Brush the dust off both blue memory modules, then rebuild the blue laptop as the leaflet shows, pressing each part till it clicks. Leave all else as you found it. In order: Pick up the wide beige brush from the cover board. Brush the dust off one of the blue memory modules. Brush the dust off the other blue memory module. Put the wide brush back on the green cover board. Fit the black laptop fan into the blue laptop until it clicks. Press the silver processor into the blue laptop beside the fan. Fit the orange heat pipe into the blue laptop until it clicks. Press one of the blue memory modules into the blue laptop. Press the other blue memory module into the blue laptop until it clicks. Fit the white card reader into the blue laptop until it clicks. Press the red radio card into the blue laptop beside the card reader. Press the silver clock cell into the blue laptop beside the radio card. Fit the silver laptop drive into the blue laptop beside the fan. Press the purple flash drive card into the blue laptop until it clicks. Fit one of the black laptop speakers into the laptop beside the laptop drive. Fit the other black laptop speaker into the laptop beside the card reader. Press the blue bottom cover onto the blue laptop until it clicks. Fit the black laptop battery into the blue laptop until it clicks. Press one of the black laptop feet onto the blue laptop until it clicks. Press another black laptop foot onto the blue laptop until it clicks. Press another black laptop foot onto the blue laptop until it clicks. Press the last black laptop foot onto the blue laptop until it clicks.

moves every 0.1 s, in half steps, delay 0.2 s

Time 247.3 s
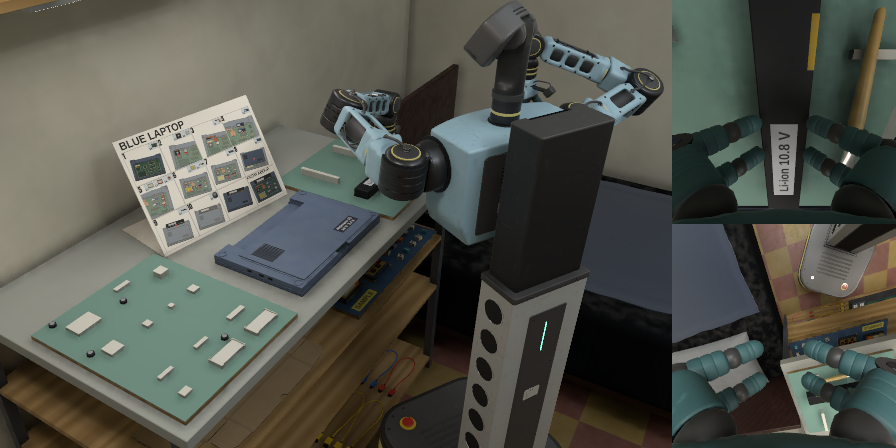C532 R623673656500600500427500432035t519475610i519525609m481525609r481475610e692646643 L535720674500600500586500449039t519528612i519473612m481473612r481527612e505645606

Lt500498499i500503499m500503499r500497499
Lt500496499i500506498m500505498r500494498
Li500505498m500505498
Lt500497499
Lt500497498i500505498m500504498r500496498
Lt500497498i500505498m500505498r500496498
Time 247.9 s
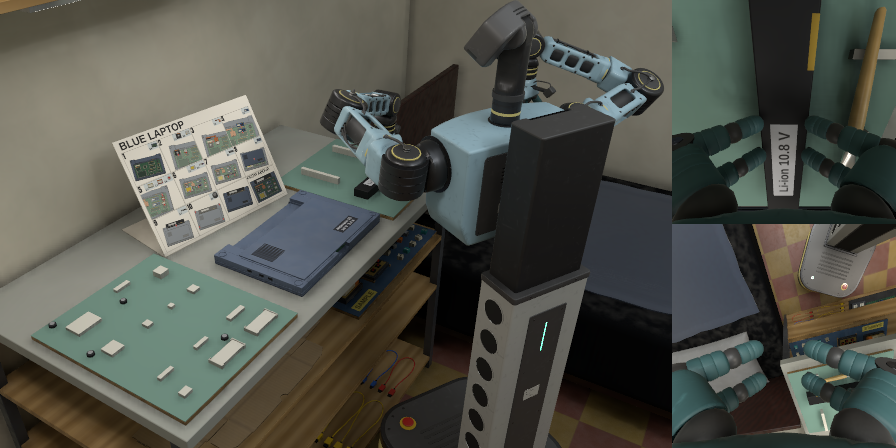C532 R623673656500600500427500432035t519475610i519525609m481525609r481475610e692646643 L535720674500600500586500449033t519525610i519475610m481475610r481524610e505645606

Lt500497498i500506497m500506497r500495497
Lt500496498i500506497m500506497r500494497
Li500507496m500507496r500493496
Lt500495497i500508496m500508496r500492496
L500494497r500491496
L499482496t500494497i500509495m500509495r500491495
L488464487e487474490
L471448475i500511494m500511494r500489494
L447446453t500493496
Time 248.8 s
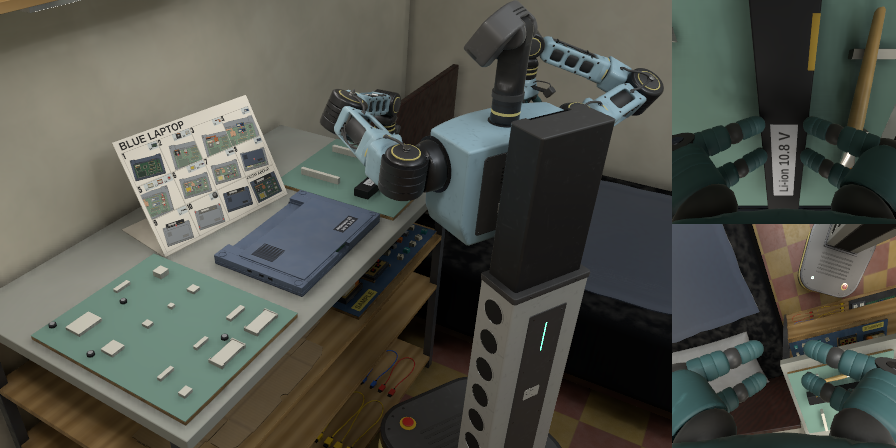C532 R623673657500600500427500432035t519475610i519525609m481525609r481475610e692646643 L534719673500600500586500449032t519524610i519476610m481476610r481524610e505644605

L422454434
L404470420t500492496i500513493m500513493r500487493e412466426
L394482413e410474418
L390490408t500491495i500514492m500514492r500486492e414478410
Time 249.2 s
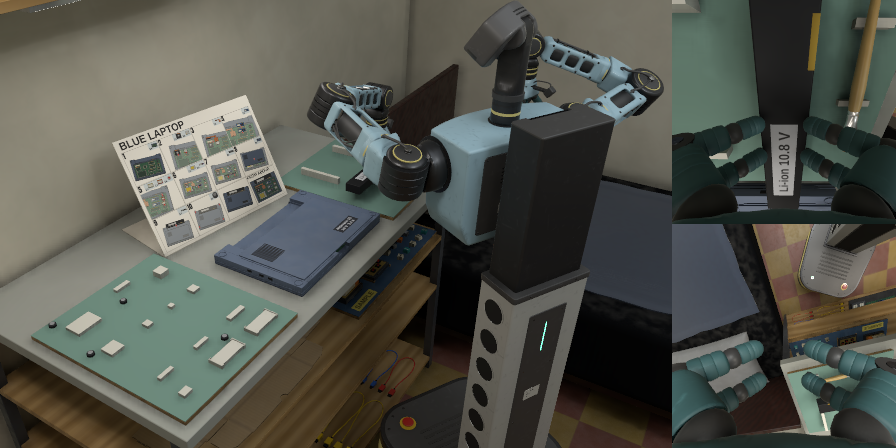C532 R623673656500600500427500432035t519475610i519525609m481525609r481475610e692646643 L523711664500600500586500449032t519524610i519476610m481476610r481524610e495637598

L389494406e419484403
L389496406t500490494i500515491m500515491r500485491
L389496406
L389498406t500489494i500517490m500517490r500483490
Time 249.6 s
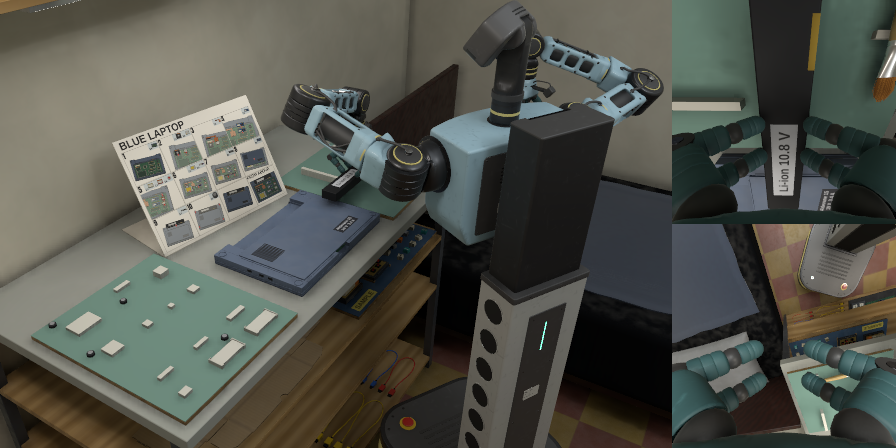C532 R623673656500600500427500432035t519475610i519525609m481525609r481475610e693646643 L506711651500600500586500449032t519524609i519476610m481476610r481524610e482634583

L387498407e447506394
L388498405t500488493i500518489m500518489r500482489e456508395
L389498406e462510391
L389498406t500488492i500519487m500519487r500481487e469516393
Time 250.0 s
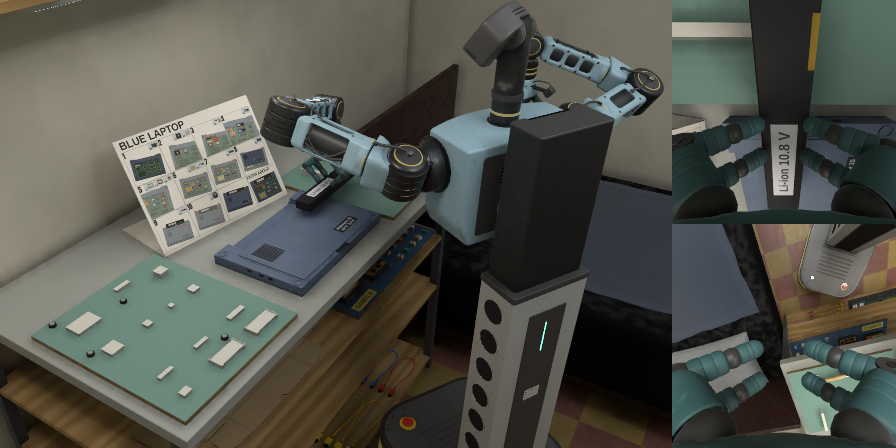C532 R622673656500600500427500432035t519475610i519525609m481525609r481475610e693646643 L491711639500600501586500449032t519524609i519476610m481476610r481524610e473635567

L389498406e475526394
L390498408e480538397
L391498409e487538400
L399498416e493532415
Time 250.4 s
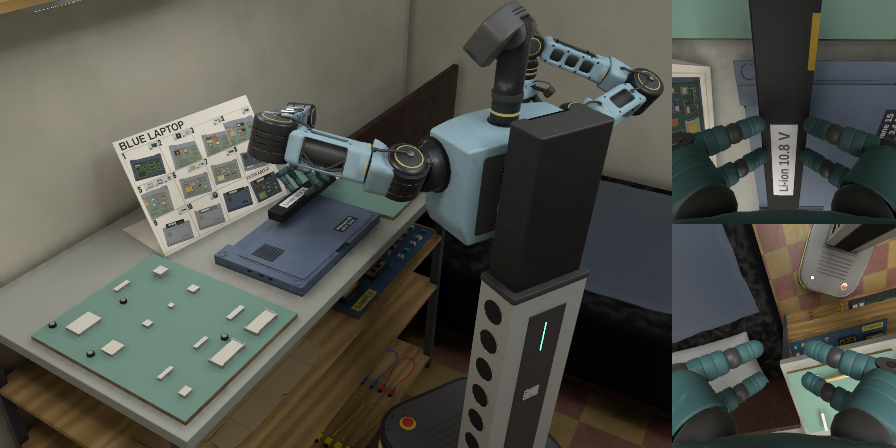C532 R622673656500600500427500432035t519475610i519525609m481525609r481475610e693646643 L475711625501600500586500448032t519524609i519476610m481476610r481524610e468638551

L409502423e498524428
L423504435
L437508447
L457510463
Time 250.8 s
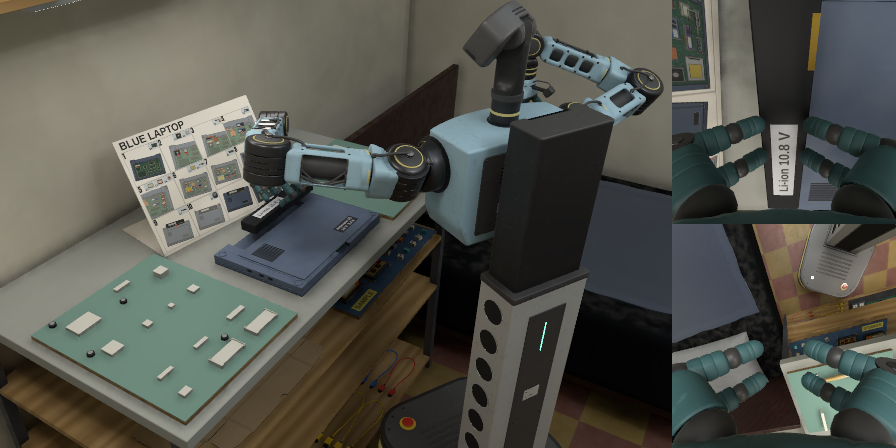C532 R622673656500600500427500432035t519475610i519525609m481525609r481475610e692646643 L460711614501600500586500448032t519524609i519476610m481476610r481524610e467643539

L473514475
hold
L495506494
hold
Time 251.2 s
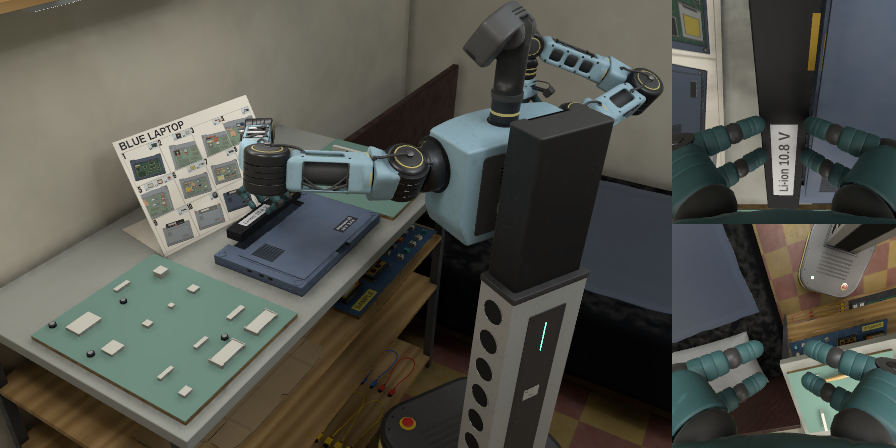C532 R622673656500600500427501432035t519475610i519525609m481525609r481475610e692646643 L454714609500600500586500449032t519524609i519476610m481476610r481524610e467645535

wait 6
L504496499
Lt500487492i500520487m500520486r500480487
hold
hold
hold
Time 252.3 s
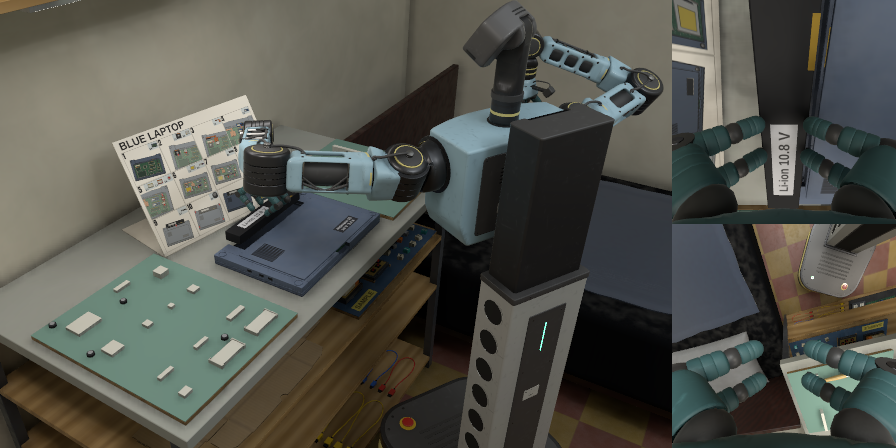C532 R622673656500600500427501432035t519475610i519525609m481525609r481475610e692646643 L454714609500600500586500449032t519524609i519476610m481476610r481524610e467645535

L506498498
L509500496
L512502493
L514504492
L515506494
L514508495
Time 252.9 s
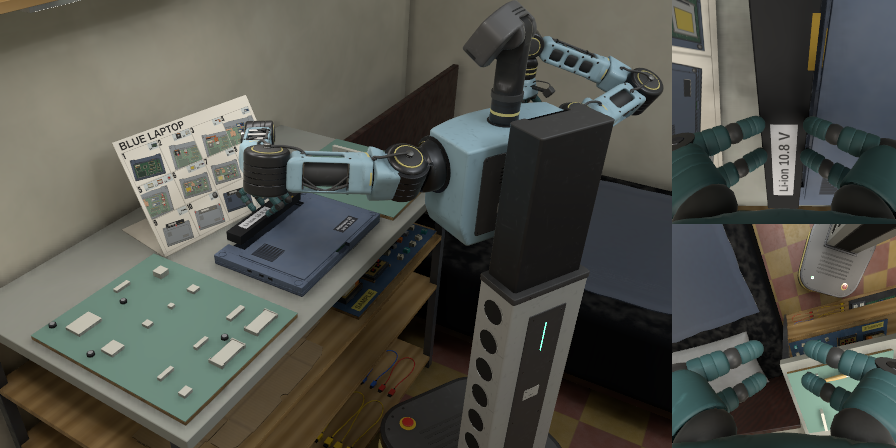C532 R622673656500600500427501432035t519475610i519525609m481525609r481475610e692646643 L455715609500600500586500449032t519524609i519476610m481476610r481524610e467645534

L509510496
L505510496
L503512498
L502512499
